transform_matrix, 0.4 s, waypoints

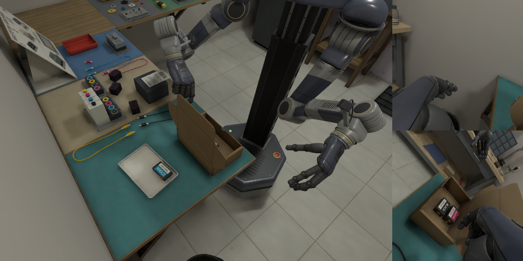R 441 -205 975, 22 -6 -97, 26 97 0, 49, tips 15 3 125, 15 90 125, 6 44 74, -10 40 66, -22 39 59. L 499 233 994, 33 -71 -62, -90 -43 0, 96, tips 15 12 123, 21 -106 124, 4 -106 125, -13 -107 122, -28 -104 102. Base. Camera 930 191 1562, -52 -35 -78, -57 82 1
right matrix: -0.940 0.257 0.223 0.441 0.250 0.966 -0.058 -0.205 -0.230 0.001 -0.973 0.975; gripper: 0.049; thumb: 0.015 0.003 0.125; index: 0.015 0.090 0.125; middle: 0.006 0.044 0.074; ring: -0.010 0.040 0.066; little: -0.022 0.039 0.059
left matrix: 0.265 -0.905 0.334 0.499 -0.555 -0.426 -0.714 0.233 0.788 0.004 -0.615 0.994; gripper: 0.096; thumb: 0.015 0.012 0.123; index: 0.021 -0.106 0.124; middle: 0.004 -0.106 0.125; ring: -0.013 -0.107 0.122; little: -0.028 -0.104 0.102
base: 0.000 0.000 0.000

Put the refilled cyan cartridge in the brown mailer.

right matrix: -0.969 0.230 0.090 0.484 0.230 0.973 -0.014 -0.279 -0.091 0.008 -0.996 0.981; middle: 0.006 0.043 0.074; little: -0.021 0.039 0.060
left matrix: 0.266 -0.904 0.334 0.499 -0.555 -0.426 -0.714 0.233 0.788 0.004 -0.616 0.994
